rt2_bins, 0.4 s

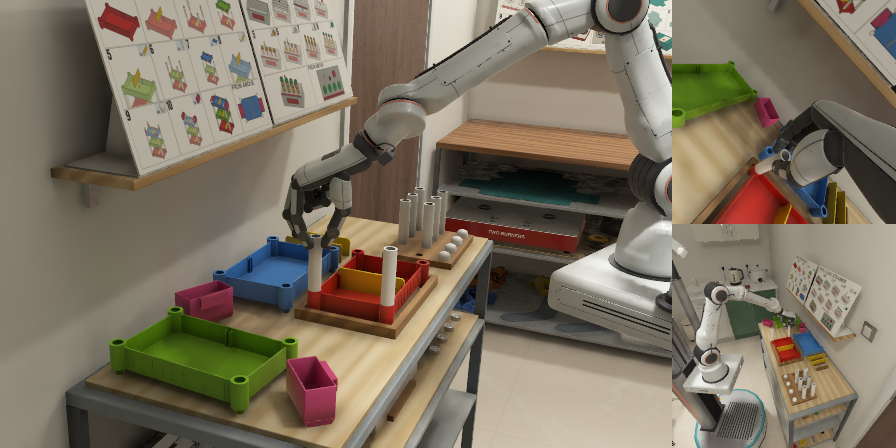R 506 498 176, 8 -1 -100, 79 62 5, 13, tips 21 48 177, 34 78 177, 9 86 179, -15 61 79, -32 59 72. Base. Camera -497 1471 667, 66 -68 -31, -71 -71 3

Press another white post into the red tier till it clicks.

0 128 129 135 128 128 128 223 126 110 133 130 136 131 128 139 132 128 128 128 128 128 128 128 128 128
